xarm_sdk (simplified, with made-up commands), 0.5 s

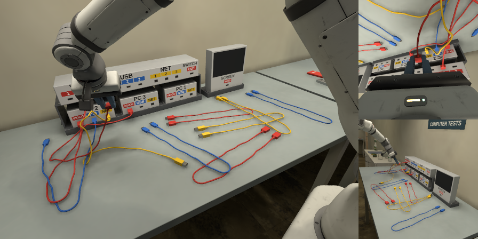R 683 200 150, 45 -29 -84, 53 85 0, 18. Camera 141 381 412, 65 -55 -53, -67 -74 -5
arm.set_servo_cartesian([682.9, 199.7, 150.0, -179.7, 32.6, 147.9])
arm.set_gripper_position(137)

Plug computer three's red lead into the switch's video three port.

arm.set_servo_cartesian([732.8, 201.1, 154.2, -179.8, 32.7, 164.0])
arm.set_gripper_position(0)
